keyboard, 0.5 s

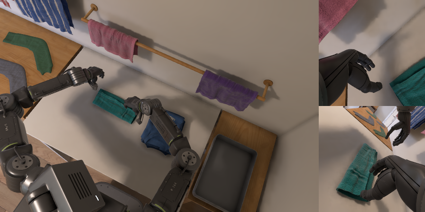R -56 1128 504, -7 100 5, -80 -9 60, 48, tips 13 9 105, 18 69 105, 4 70 106, -11 70 102, -23 72 92. L -229 1078 643, 2 100 4, -44 5 -90, 39, tips 12 -14 105, 18 -65 105, 3 -65 105, -11 -66 102, -23 -67 92. Base. Camera 1999, 7 90 43, 100 -8 0

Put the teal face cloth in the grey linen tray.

R> f13 q3
